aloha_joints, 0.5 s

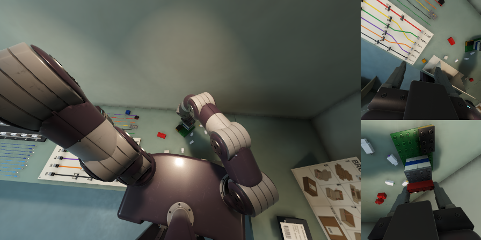R joints -37 66 21 67 -50 28 -64, 496 44 101, 32 -21 -93, 56 83 0, 62. L joints 60 -6 17 125 0 43 -30, 191 416 401, 0 0 -100, 49 -87 0, 74. Torso joints 850. Base. Head 12 60. Camera 7 16 929, 49 10 -87, 21 -98 0
[1.047, -0.097, 0.300, 2.188, -0.001, 0.753, -0.531, 0.79, -0.652, 1.146, 0.364, 1.163, -0.864, 0.489, -1.120, 0.66, 0.850, 0.000, 0.000, 0.000, 0.208, 1.047]

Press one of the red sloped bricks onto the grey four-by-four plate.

[1.047, -0.097, 0.300, 2.188, -0.001, 0.753, -0.531, 0.79, -0.647, 1.165, 0.360, 1.147, -0.866, 0.488, -1.123, 0.56, 0.850, 0.000, 0.000, 0.000, 0.209, 1.047]
